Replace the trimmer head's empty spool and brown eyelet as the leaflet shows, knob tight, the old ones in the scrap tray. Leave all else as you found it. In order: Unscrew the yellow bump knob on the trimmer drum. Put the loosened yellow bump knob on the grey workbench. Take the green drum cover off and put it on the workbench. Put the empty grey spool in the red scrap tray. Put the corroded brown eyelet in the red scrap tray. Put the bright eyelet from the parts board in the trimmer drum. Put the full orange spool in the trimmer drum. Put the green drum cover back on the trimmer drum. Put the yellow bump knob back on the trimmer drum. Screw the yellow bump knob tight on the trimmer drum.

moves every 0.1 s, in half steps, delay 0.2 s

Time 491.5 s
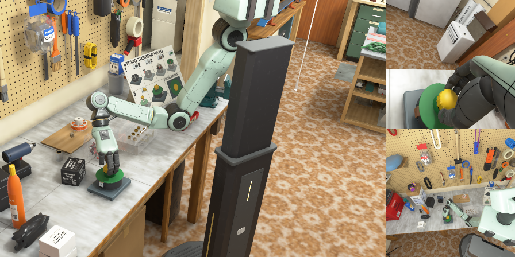C530 R441755602500600500539500408040t520526649i531585650m508585650r487551567e503720653

R500500500500536500500t500499500i500501500m500501500
R500500500500562500500i500501500m500501500
R501498502501574502500t500498500i500503500m500503500
R503498501499578503500t500497500i499504500m500504500
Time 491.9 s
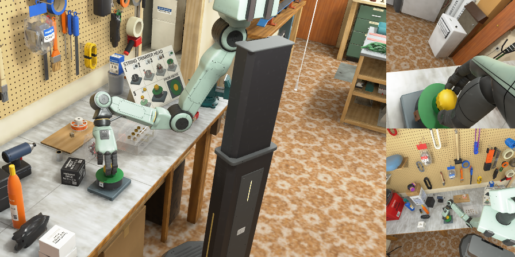C530 R441755601501600501521500402044t520523649i531586650m508587650r487551567e506722654

R502500499499578503500
R500502500500576500500t500499500i500502500m500502500r500498505
R500502500500574500500r500499506
R500500500501570502500r500499508
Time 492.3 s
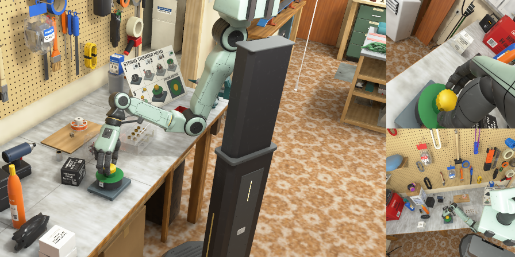C530 R441754601501600500463500407051t520521649i530590650m508591650r487551568e521728658

R502500499501568502500t499500500i500501500r500499507
R502500499501568502500r500499505
R502502499501566502500r500499503
R500500500501566502500
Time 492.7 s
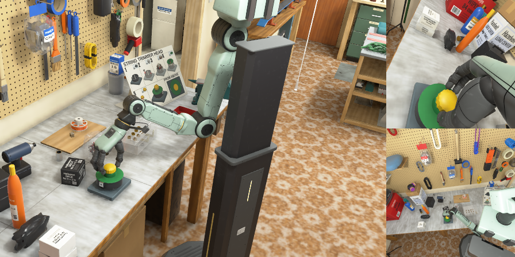C530 R441754601501600500420501440051t520521649i531591650m508591650r487549577e532730659

R500500500503566501500r500500501
R500500500503568501500
R502502499502570499500m500501500
R501500497502572499500
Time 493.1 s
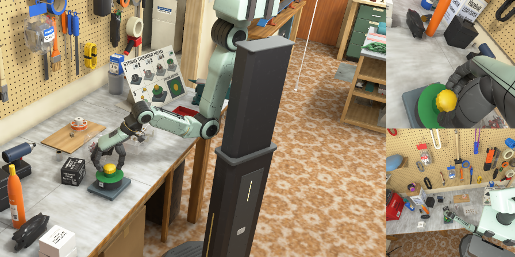C530 R441754601500600500401500487052t519521649i531592650m508591650r487548579e535731658

R499500498502576499500
R500500500502576499500
R500500500502572499500t500502500i500499500m500498500
R500500500502546499500t500505500i500495500m500495500
